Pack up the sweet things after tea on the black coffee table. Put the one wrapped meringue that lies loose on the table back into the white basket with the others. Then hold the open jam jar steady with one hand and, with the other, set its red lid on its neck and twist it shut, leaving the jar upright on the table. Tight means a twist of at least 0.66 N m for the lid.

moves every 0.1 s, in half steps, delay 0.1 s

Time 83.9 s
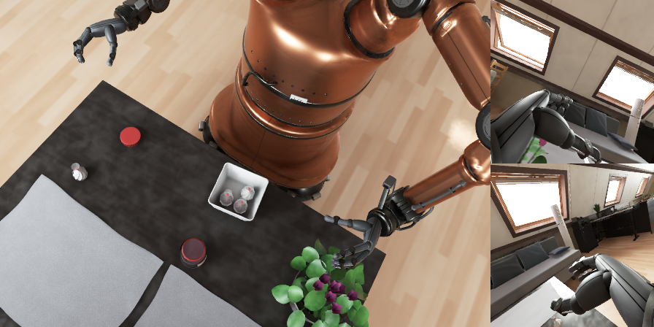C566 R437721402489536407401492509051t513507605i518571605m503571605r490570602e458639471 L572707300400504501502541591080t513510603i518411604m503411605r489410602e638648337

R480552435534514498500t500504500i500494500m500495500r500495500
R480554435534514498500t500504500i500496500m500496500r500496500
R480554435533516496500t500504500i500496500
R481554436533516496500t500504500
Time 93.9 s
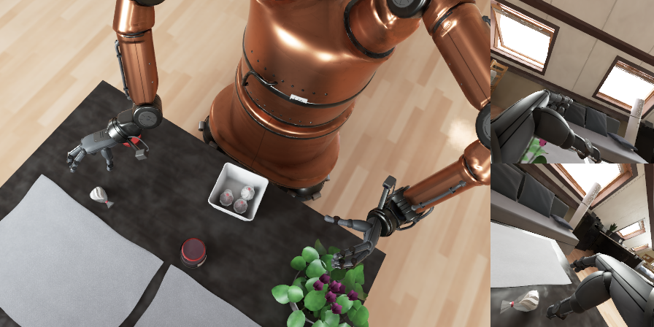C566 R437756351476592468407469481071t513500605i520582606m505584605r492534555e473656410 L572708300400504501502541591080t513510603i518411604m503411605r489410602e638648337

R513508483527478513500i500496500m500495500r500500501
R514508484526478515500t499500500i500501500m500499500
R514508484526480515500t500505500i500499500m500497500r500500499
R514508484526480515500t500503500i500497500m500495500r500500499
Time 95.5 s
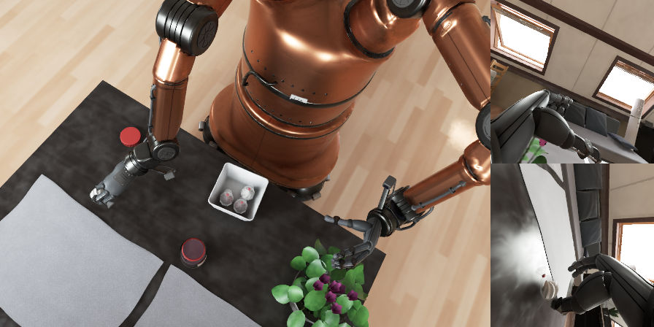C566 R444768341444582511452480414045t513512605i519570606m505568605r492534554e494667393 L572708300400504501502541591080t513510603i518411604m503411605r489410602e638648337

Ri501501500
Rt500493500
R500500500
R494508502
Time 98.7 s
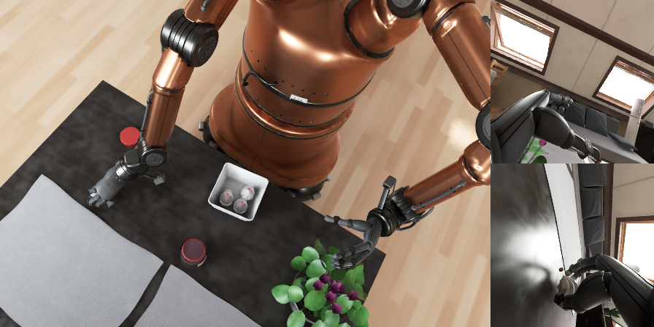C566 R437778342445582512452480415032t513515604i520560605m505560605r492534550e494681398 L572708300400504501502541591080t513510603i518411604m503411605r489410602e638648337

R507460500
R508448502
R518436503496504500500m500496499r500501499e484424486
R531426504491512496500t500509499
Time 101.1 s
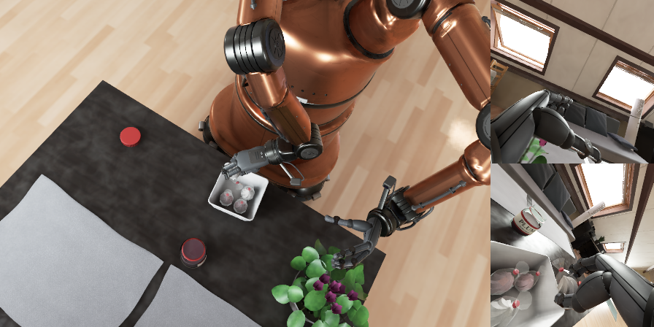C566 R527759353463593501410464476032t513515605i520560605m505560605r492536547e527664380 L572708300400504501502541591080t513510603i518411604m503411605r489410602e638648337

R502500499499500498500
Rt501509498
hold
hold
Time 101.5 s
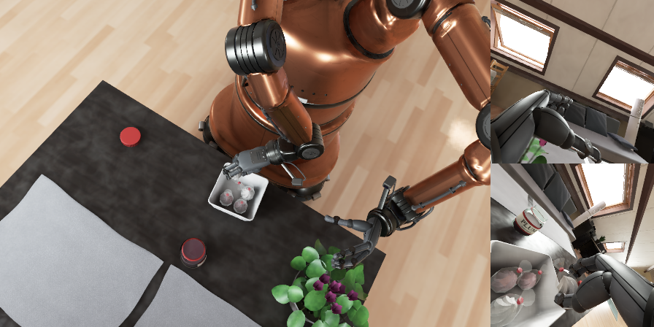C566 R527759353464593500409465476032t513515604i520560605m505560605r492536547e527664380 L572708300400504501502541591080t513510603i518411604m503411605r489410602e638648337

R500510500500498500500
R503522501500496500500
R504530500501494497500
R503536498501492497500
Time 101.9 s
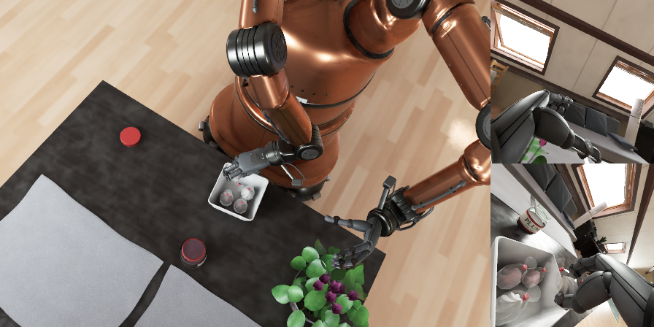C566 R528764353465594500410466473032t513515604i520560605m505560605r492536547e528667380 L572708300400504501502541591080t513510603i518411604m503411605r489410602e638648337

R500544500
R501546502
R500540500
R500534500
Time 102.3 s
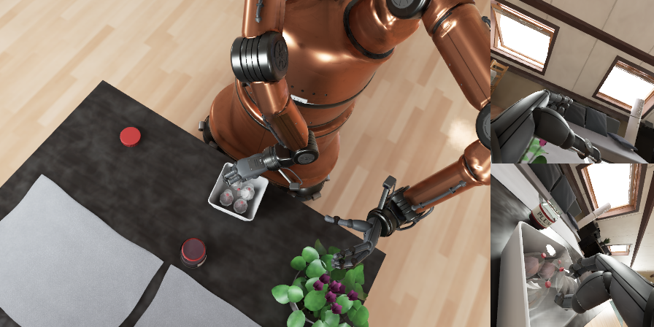C566 R528773353465594499410466472032t513515604i520560605m505560605r492536547e531675382 L572708300400504501502541591080t513510603i518411604m503411605r489410602e638648337

R500524500
R500516500t501507500i499497500m500496499
R501508502t500502500i500499500m500499500
Rt500499500i500501500m500501500
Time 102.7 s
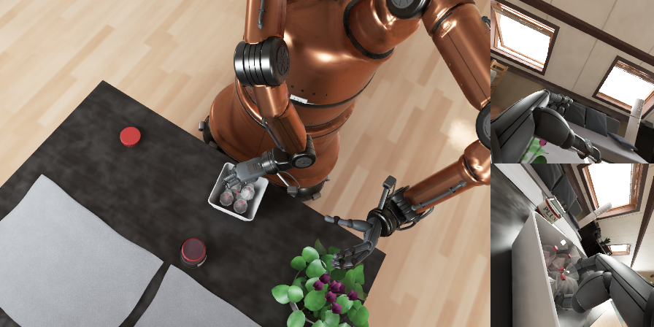C566 R528777353465594499410466472033t513515605i520560605m505561606r492536547e532678383 L572708300400504501502541591080t513510603i518411604m503411605r489410602e638648337

Rt500497500i500503500m500503500
Rt500497500i500504500m500504500
hold
hold
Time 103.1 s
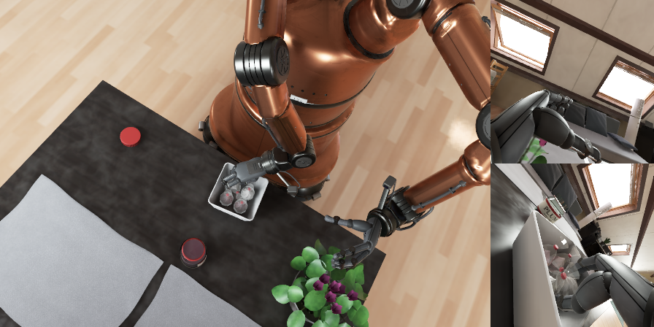C566 R528777353465594499410466472039t513512605i520564605m505564606r492536547e532678383 L572708300400504501502541591080t513510603i518411604m503411605r489410602e638648337

hold
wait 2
R500486500
R499468498 L498500501
R497450499t500501500i500502500m500502500r500499502 L486500509
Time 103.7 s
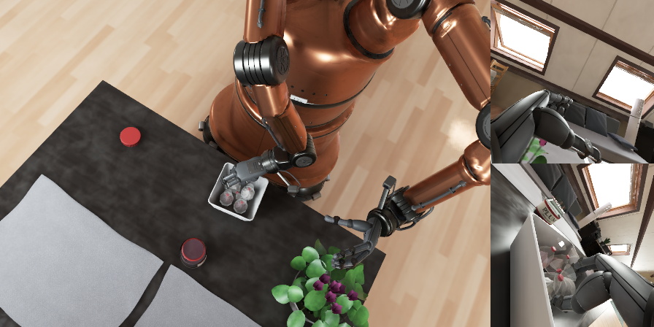C566 R528774353465594499410466472040t513511605i520564605m505565606r492536547e531675382 L572708300400504501502541591080t513510603i518411604m503411605r489410602e638648337

R497436502r500499504 L468500518
R485424507502496499500r500498505e463432490 L449500525503500493500
R469418515501492497500t500499500i500502500m500502500r500499505e447420495 L437504528509500487500
R447430524503484493500r500500504e428418505 L427510530511500484500
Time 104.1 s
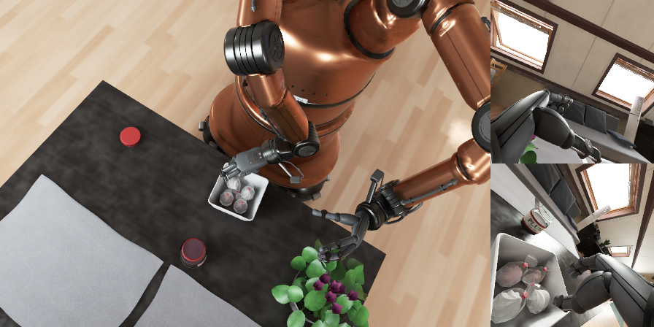C566 R524758354466594498411467469042t513512605i520566605m506567606r492534552e523660380 L562708304400509501504538592080t513510603i518411604m503411605r489410602e633647336

R427450534505474490500t499495500i500505500m500505500r500500503e418420516 L422518530512502481500e478494495
R415470542507472489500t499494500i500506500m500505500e416430527 L419524525512502481500e453494489
R413484546507472489500e417444533 L422532519513500483500e436496488
R409492543505472490500t500492500i500507500m500507500e423456539 L424542510512500481500
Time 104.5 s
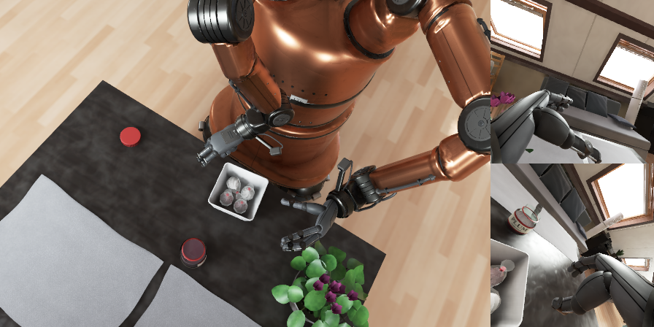C566 R507750362474597496417476450053t512507605i520572605m506572606r492534555e504644385 L544714310403522503509528596080t513510603i518411604m503411605r489410602e623646334

R409500543505472490500t500495500e423464546 L431552503513500480500
R409502543506472487500t500491500i499509500m500509500e421466555 L435556498512500481500
R409502543506472487500t500494500i499506500e424468560 L439560493512500481500
R411502542505470490500t500494500i500505500m500506500e429470564 L444566490512500481500
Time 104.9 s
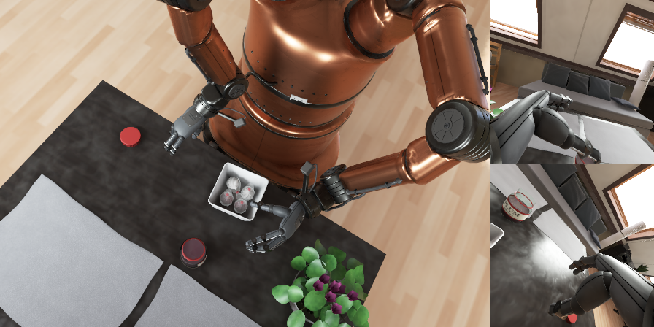C566 R487750372484599496428485432071t512498605i520582606m506581606r492534555e487636397 L529727309407536506513517598080t513510603i518411604m503411605r489410602e611651333

R411506542505470490500e432478569 L450570489512500481500
R411512542504472488500e434488575 L459574488513500480500
R412520541504472488500e438500577 L465576486513500480500
R419536537505470490500e443520574 L473580484511500484500
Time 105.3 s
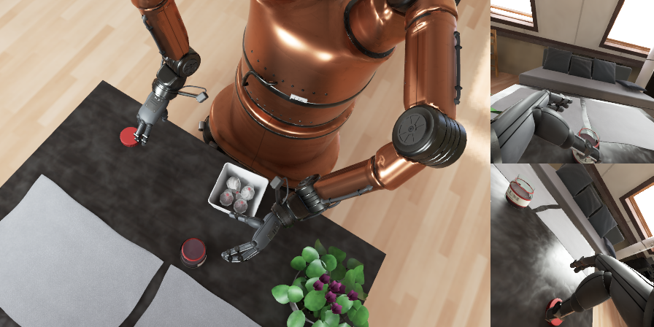C566 R467753381494600497444494417076t512495605i520583606m506584606r492534555e473634413 L520744307413548511515505599080t513510603i518411604m503411605r489410602e600660334

R428548531505472490500 L479580482508500486500
R443556526504480491500 L481576486506500491500
R461558520502488496500 L482568490
R476548510 L485552495
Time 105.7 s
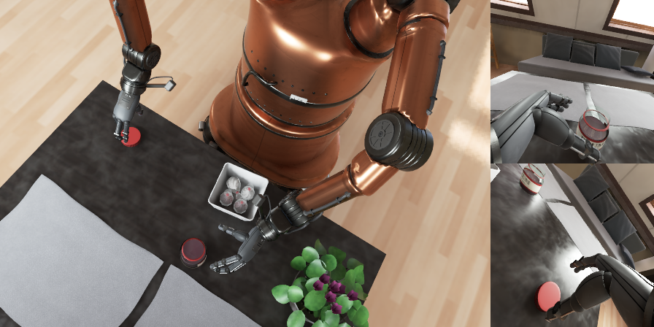C566 R454766387500600500458500409076t512495605i520583606m506584606r492534555e464644425 L515762304416553514516500599080t513510603i518411604m503411605r489410602e594674338

R487534506 L487536499
R495518503 L491518501
hold
hold
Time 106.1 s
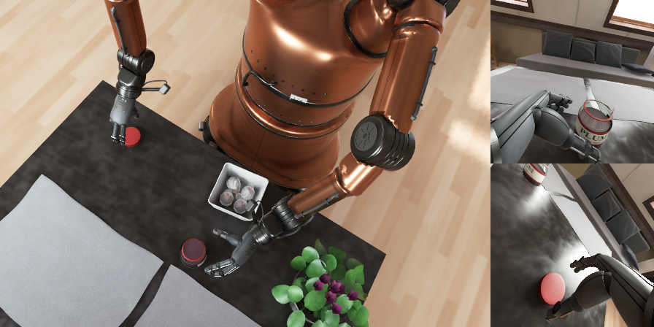C566 R452770388500600500458500409076t512495605i520583606m506584606r492534555e463650426 L513767303416553513515500599080t513510603i518411604m503411605r489410602e592680341

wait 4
Rt500499500i499502500r500499504
Rt500497499i498504499m499503499r499500520
Rt500495499i498505499m498505500r498521542
Ri498503499m498505500r497552542
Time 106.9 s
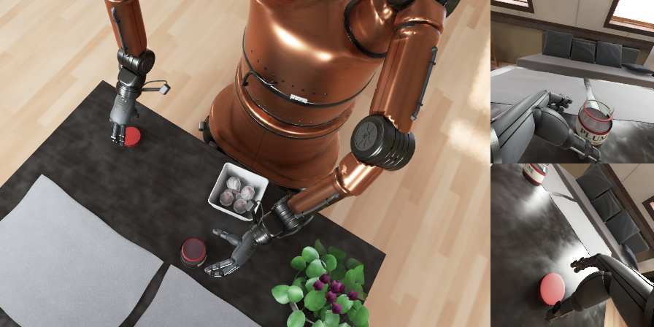C566 R452770388499600500458500409080t512493604i519586605m505585605r491532568e463649426 L513766303416553513515500599080t513510603i518411604m503411605r489410602e592680341

Rr499552526
Rr500532507
Rr500515498
Rr500508498
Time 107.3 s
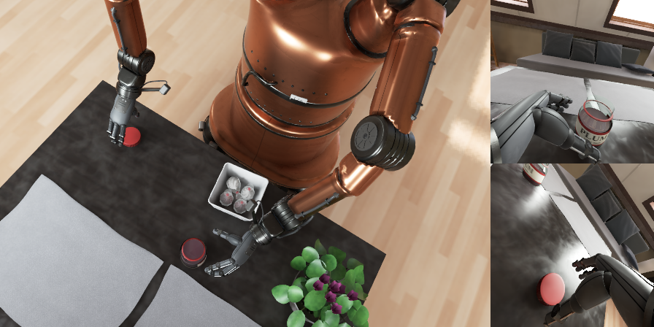C566 R452770388499600500458500409081t512490603i518589604m504589606r490583604e463649426 L513766303416553513515500599080t513510603i518411604m503411605r489410602e592680341

R500504500t501501501i500499501m500499500r500504498 L494502499
R502510499499500498500 L483508499
R502520499t500506502r500498500 L469514500
R502528499t500513503i500495502m500497500r500498500 L462520500
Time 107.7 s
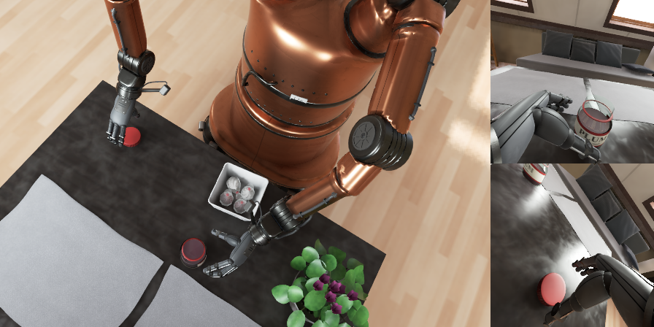C566 R453773388500600500458500409081t513491604i517588605m504589606r490588602e463652426 L510768303416553513515500599080t513510603i518411604m503411605r489410602e589683343

R502528499t500502501i500496501m500500499r500497500 L460524504499498498500
R502528499t500512502i500489502m500496500 L458524505
R500522500t500498499i500498500m500496500r500497500 L465522505
R500516500t500507501i500497501 L476516503
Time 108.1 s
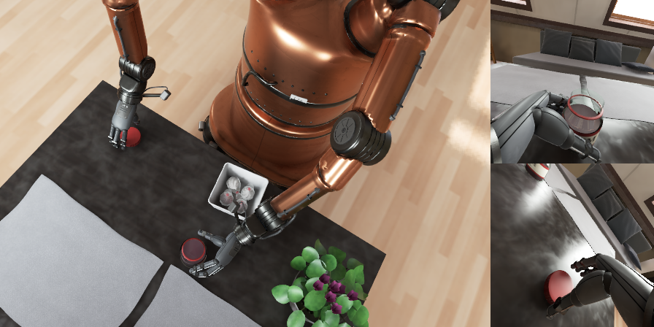C566 R453779388500600500458500409070t513500606i517580606m504586605r490585602e464658426 L502773304416553513515500599080t513510603i518411604m503411605r489410602e582691350

R500510500t501520500i500490501m500493500 L484508501
Rt500499500i500499500m500499500 Li500501500
R500500500t500508500i500494500m500496500
Rt500503500i500497500r500494500
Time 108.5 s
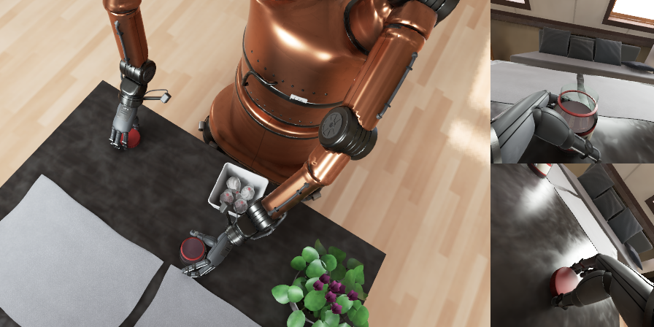C566 R453780388500600500458500409059t513507607i517577607m504581605r490584602e464660426 L499775304416553512515500599080t513510603i518411604m503411605r489410602e580693353

Rt501520498i500489500m500493500 Lt500496501i500502501m500505500r500505500
Rt502534492i499479498m500489499
Rt503536491i499476498m500490499 Lt500496501m500505500r500505500
Rt503535489i499473496m500488499r500497500 Lt500494500m500505500r500505500
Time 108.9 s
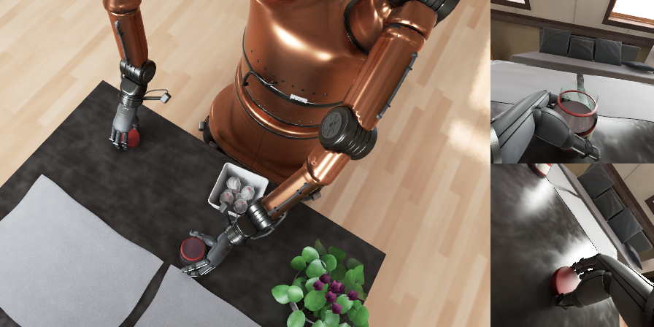C566 R453780388500600500458500409050t512513607i518576606m503576605r490578602e464660426 L499775304416553512515500599080t513507604i518413605m503415605r490415602e580693352

Ri499472496r500496500 Lt500494500i500501500m500505500r500505500
Li501500500m500505500r500505500
Rt504536488r500497500 Lt500495500i500499500m500505500r500505500
Lt499500500m500505500r500505500
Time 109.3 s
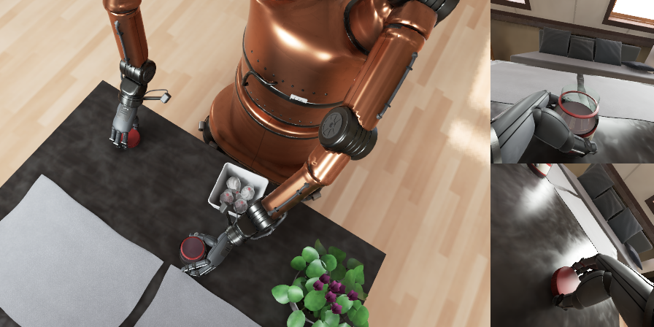C566 R453780388500600500458500409050t513512606i517574606m503575605r490574602e464660426 L499775304416553512515500599071t513501604i518414605m503421605r490420602e580693352

Li500499500m500505500r500505500
Rt502529492i500479498m501492499 Lt500501500m500505500r500505500
Rt501521496i500484499m501494499 Lt500497500i500501500m500501500r500499500
Rt501518497i500486499m501495499 Lt501479500i500510502m500504499r500499500
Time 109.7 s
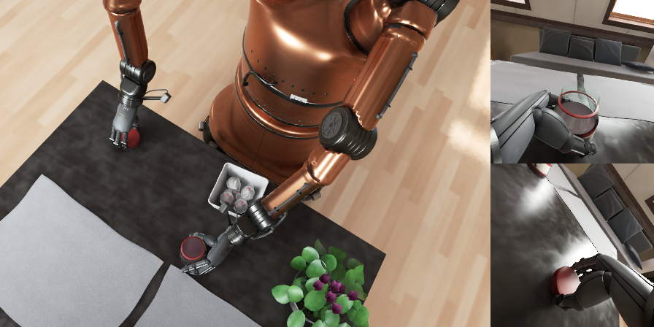C566 R453780388500600500458500409050t513512606i518575606m503575605r490573602e464660426 L499775304416553512514500599070t512502604i518413605m503425605r490425602e580693352

Rt501517497i499485499m500496499 Lt502462495i499520503m500509499r500501500
Rt501516498i499486500 Lt503451488i499526502m500515498r500505500
Rt501521496i499484499m500495500 Li499523501
Rt503534491i499476497m500491499 Li500521501r500499500
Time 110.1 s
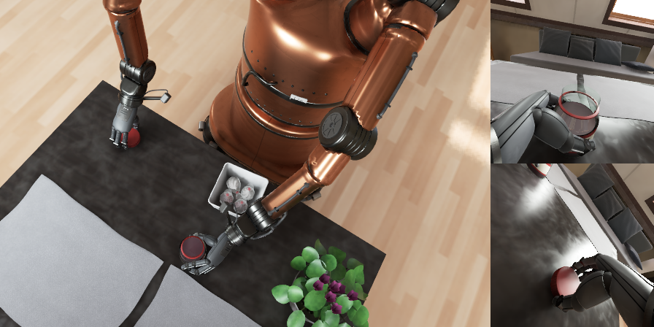C566 R453780388500600500458500409051t513511605i518574606m503575605r490573602e464660426 L499775304416553512515500599062t513498604i517421607m504427605r489426602e580693352

Rt503537489i499475496m500490499 Li500520501r500497500
Rt504542483i499468493m501483497r500497500 Lr500498500
Rt505542483m501482497r500492500 Lr500503500
R502490499t504541484 L501500502r500507500
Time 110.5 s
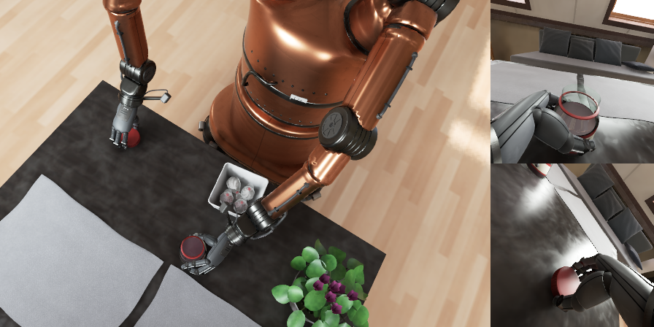C566 R453780388500600500458500409049t512512605i517574606m503574605r490571602e464660426 L499775304416553512514500599062t513498604i517420607m504427605r489424602e580693352

R502476496t504539486i499470494m501485498 L502500506r500504500
R504458495500498500500t503534490i500476496m501488498r500496500 L502500511r500497500
R505440492502494499500t502526494i500480498m500490499r500497500 L501500513
R509426485502486499500t501518497i500485499m500493499r500498500 L501500513r501500500
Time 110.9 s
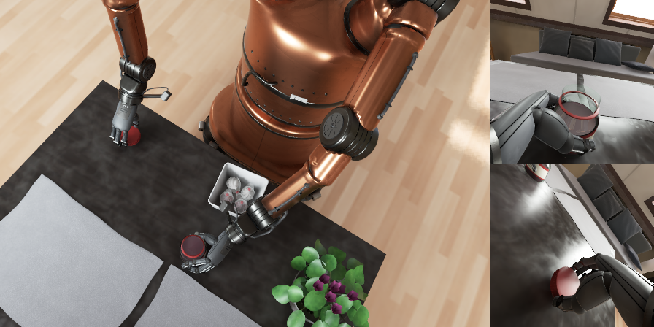C566 R453774387500600500459500409050t513510605i518572606m504572605r490566602e464651426 L499775305416553512514500599062t512498604i517420607m504427605r489424602e580692351

R518418472500478500500t500513498i499488499m500495499r500499500 L500500512i500520501r500507500
R527422457500472500500t500511499i499490499m501496500 L501500509
R536438442500470500500t501515498i499489499 Lr500501500
R544458427500470500500t502525496i499485499m500494500r500499500 Li499519501r500497500
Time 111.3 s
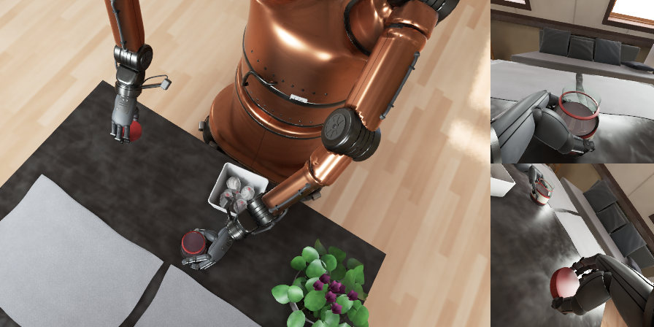C566 R458757379500600500476500403051t513508605i518571605m504572605r490566602e466636424 L499775307416553512514500599062t512498604i518420607m504427605r489426602e581691351

R547476421500470500500t503537490i499478497m500490498r500495499
R549488417500470500500t504543486i499474495m500488498r500494499 Lr500503500
R551494416500472500500i499473495 Lr500507500
R551496416499472498500m501487497
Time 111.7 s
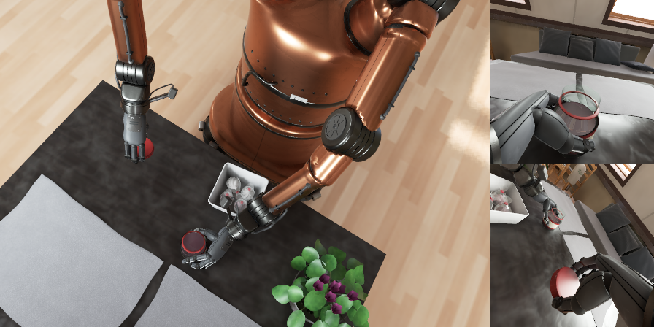C566 R469752361500600500499500400049t513510605i518572605m503572605r489565602e469637417 L499775307416553512514500599062t512498604i517420607m504427605r490425602e581691351

R552498418499470498500t502537489i499475496m501488498 Li500519501r500499500
R549498417500470500500t501531492i500478496m501490498 Lr500497500
R551498416500472500500t500525495i500482498m501492499r501497500
R549496417498472501500t500519497i499486499m501494499r501498500 Lr500504500
